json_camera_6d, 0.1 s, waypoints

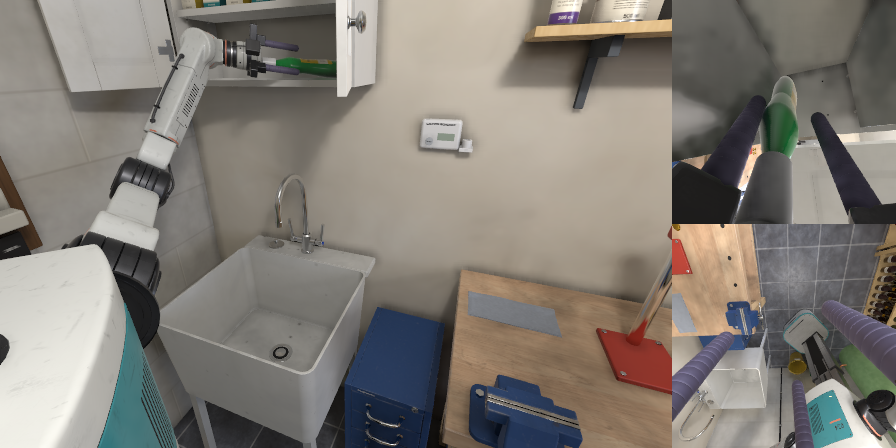R 372 43 159, 2 90 44, 39 40 -83, 116. L -121 -456 919, 94 -1 33, 13 -91 -40, 63. Camera 1004, -2 -90 -44
{"right": {"position": [0.372, 0.043, 0.159], "rotation": [0.921, -0.184, 0.342, 0.388, 0.400, -0.830], "gripper": 0.116}, "left": {"position": [-0.121, -0.456, 0.919], "rotation": [-0.304, -0.422, 0.854, 0.133, -0.907, -0.400], "gripper": 0.063}}

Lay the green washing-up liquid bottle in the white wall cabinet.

{"right": {"position": [0.372, 0.044, 0.159], "rotation": [0.921, -0.185, 0.341, 0.388, 0.401, -0.830], "gripper": 0.116}, "left": {"position": [-0.121, -0.456, 0.918], "rotation": [-0.302, -0.418, 0.857, 0.134, -0.909, -0.396], "gripper": 0.060}}
